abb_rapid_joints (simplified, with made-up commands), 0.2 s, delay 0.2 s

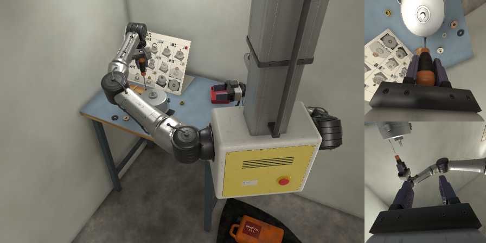R joints 47 27 -56 111 110 -33 -48, 452 63 1008, -3 100 0, -100 -3 0, 56. L joints 99 46 -86 66 91 -102 34, 628 402 1074, 0 0 -100, -24 97 0, 29. Torso joints 272. Base. Camera -668 272 1922, 72 -3 -69, -8 -100 -4
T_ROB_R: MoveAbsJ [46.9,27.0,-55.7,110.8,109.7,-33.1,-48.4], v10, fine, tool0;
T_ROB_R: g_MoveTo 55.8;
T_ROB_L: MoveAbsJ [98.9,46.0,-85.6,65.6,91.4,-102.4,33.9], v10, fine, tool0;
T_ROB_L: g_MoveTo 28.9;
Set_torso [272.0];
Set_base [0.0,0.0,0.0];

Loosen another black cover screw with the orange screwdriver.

T_ROB_L: MoveAbsJ [99.0,46.0,-85.5,65.2,91.1,-102.4,-23.0], v20, fine, tool0;
T_ROB_L: g_MoveTo 23.0;
Set_base [-0.1,0.0,0.0];
